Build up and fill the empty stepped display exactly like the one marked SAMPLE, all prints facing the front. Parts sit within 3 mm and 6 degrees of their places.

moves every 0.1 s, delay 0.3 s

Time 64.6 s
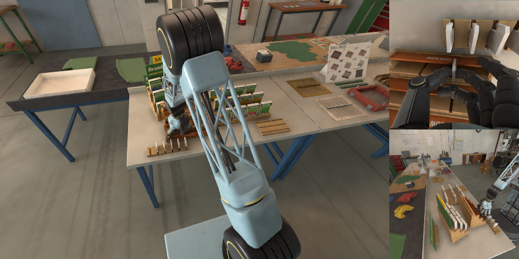C547 R481695431504596526402509482008t500482675i530560678m500513674r470475643e498536346

Rm500500501r500500498
Rr500500498
Rm500500501r500500497
Rm500500501
Rm500501501r500499497
Rm500501501
R500498500r500500497
R500488500r500500498
R498477498r500500498
R486474488r500500498
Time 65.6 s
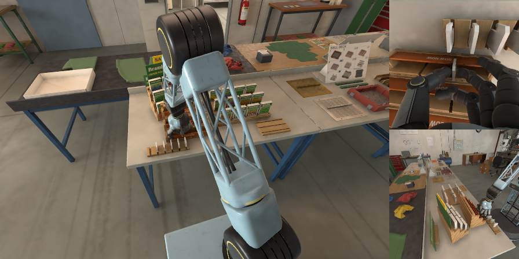C547 R481695431504596526402509482014t500481675i530560678m500518678r470473636e498536346

R473479478499499501500r500500498
R463487470r500500498
R461493468499499501500r500500498
R459498467500499501500r500500498e478496477
R459500467500499501500r500500498e477497478
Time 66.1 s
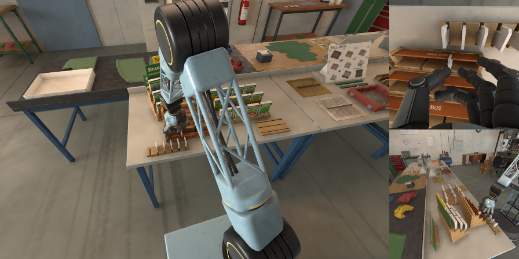C547 R474685425503597526402508482014t500481675i530560678m500519678r470473632e498529337

R461501468499499501500r500500498e479498480
R464501471499499501500r500500498e482500483
R473506478r500500498e486502489
R482509485500499501500r500500498e490504496
R492507493r500500498
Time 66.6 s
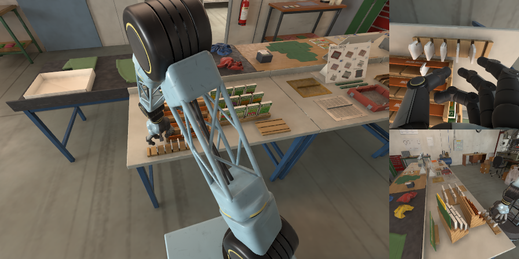C547 R453684409501597525402506480014t500481675i530560678m500519678r470473629e487528326

Rr500500498
Rr500500498
Rr500500498
R501501500r500500498
R500506500r500500498
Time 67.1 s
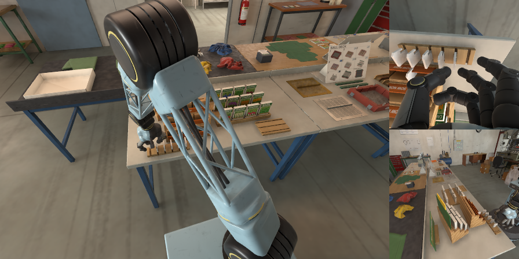C547 R447687403500597525402505479014t500481675i530560678m500519678r470474626e484529325

R500511501r500500498
R500515501r500500498
R501514501r500500498
R501514500
R501513500r500500498
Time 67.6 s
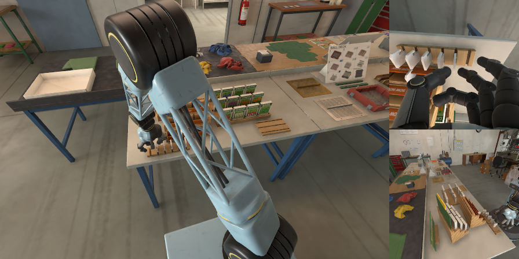C547 R447689403500597525402505479014t500481675i530560678m500519678r470474624e483530326

R500508500
Rr500501498
hold
hold
Rt500504500m500495499r500500499
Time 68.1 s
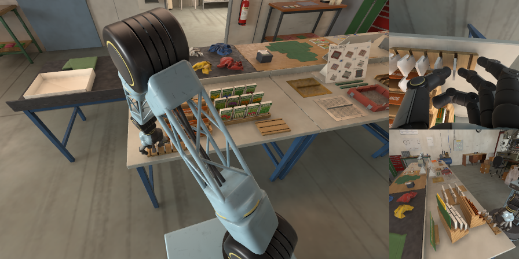C547 R447696404500597525402505479014t500481675i530560678m500519678r470474620e480534329

Rm500494497
Rm500494497
Rm500494497
Rm500494497
Rm500494497
Rt500502501m500494497
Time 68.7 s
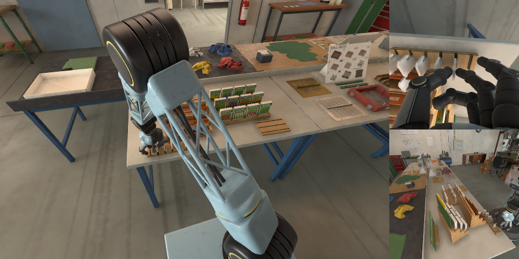C547 R447696404500597525402505479005t500484676i530560678m500512675r470475619e480534329

Rt500503501m500494497
Rt500505500
Rt500506499
Rt500506497
hold
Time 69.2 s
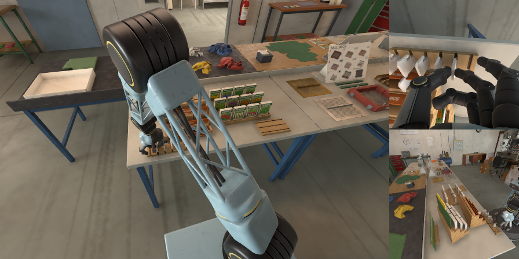C547 R447696404500597525402505479002t500484677i530560678m500509673r470475619e480534329

R500498500
R500487500
R500473500
R503458501
R508452504
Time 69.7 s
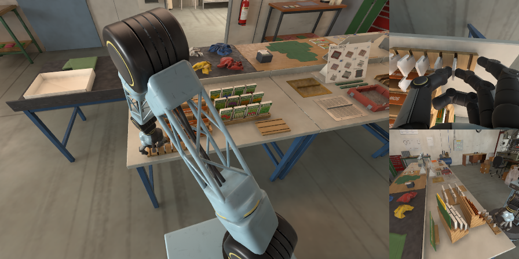C547 R447694403500597525402505479002t500485676i530560678m500510673r470475619e481533328

R519455512
R530464519499500499500
R540480525499501499500
R545493528e521497512
R548502529
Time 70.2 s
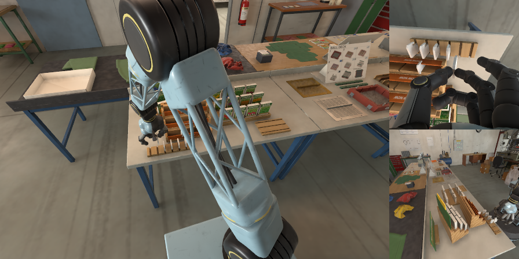C547 R454673408500597525402506479002t500486676i530560678m500510673r470475619e495522322

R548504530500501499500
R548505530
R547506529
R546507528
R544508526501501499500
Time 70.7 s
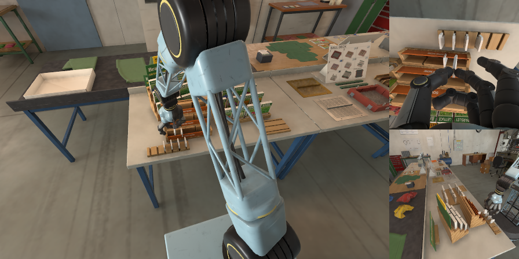C547 R478672422501597524402506480002t500486676i530560678m500510673r470475619e506522331

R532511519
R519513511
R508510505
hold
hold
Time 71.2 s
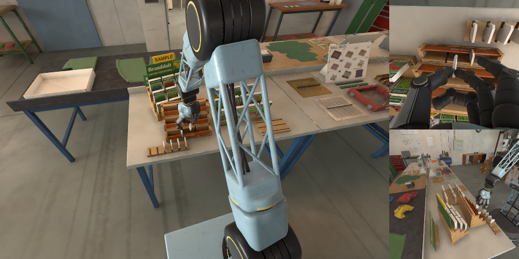C547 R496677433502597525402507481001t500486676i530560678m500510673r470475619e513525339

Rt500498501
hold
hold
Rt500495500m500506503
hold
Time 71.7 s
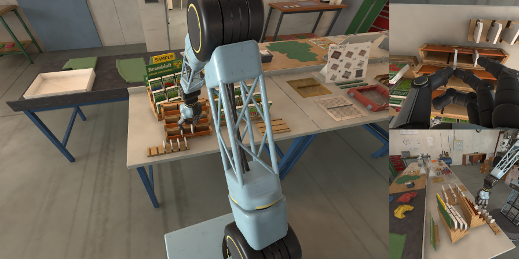C547 R497679434503597525402508481000t500487676i530560678m500507672r470475619e514526341

hold
Rm500506502
Rm500505502
hold
Rm500502501
Rm500502501
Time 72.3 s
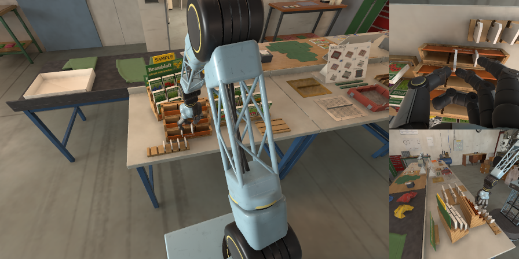C547 R497679434503597525402508481010t500481676i530560678m500515676r470475619e514526341

Rm500502501
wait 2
R500500502496500500500
R500500504491500500500
R500500507487501500500
R499501508485501500500e503516523
R499500508484500499500e502520526
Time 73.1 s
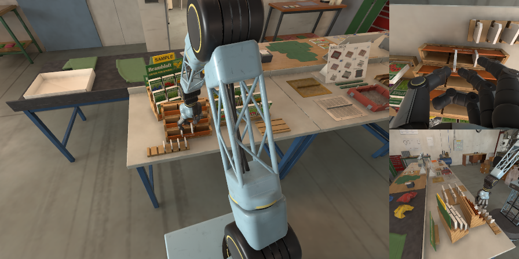C547 R497678434503598522402507481014t500481676i530560678m500518678r470475619e515527344

R499501508483500499500e503523528
R499501508483501500500e503524528
R499501508485501500500
R499501506488500500500
R500500504491500500500
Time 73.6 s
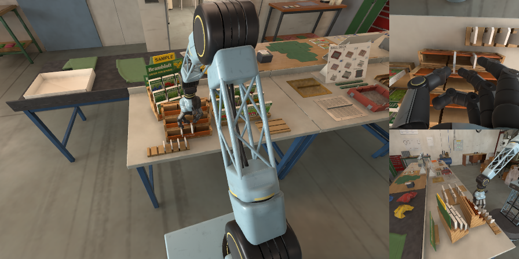C547 R497679437504600495402503480014t500481676i530560678m500518678r470475619e517537356

R500500502495500500500
R500500501
hold
hold
R500504499500500498500
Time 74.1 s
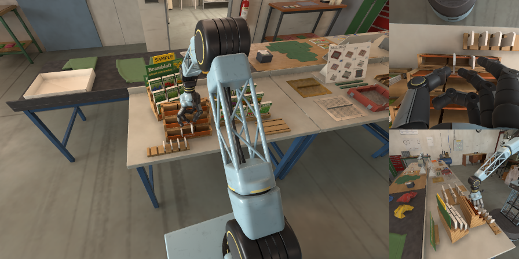C547 R496679439504598479402500480014t500481676i530560678m500518678r470475619e517544363

R500508498500499496500
R499510497500498496500
R500511497501498497500
R501512497501499498500
R501512497
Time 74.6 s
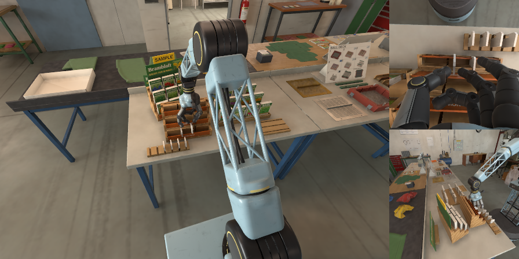C547 R497681439507597479402503480014t500481676i530560678m500518678r470475619e515545363

R501508498
hold
hold
hold
Rt500504500m500496500
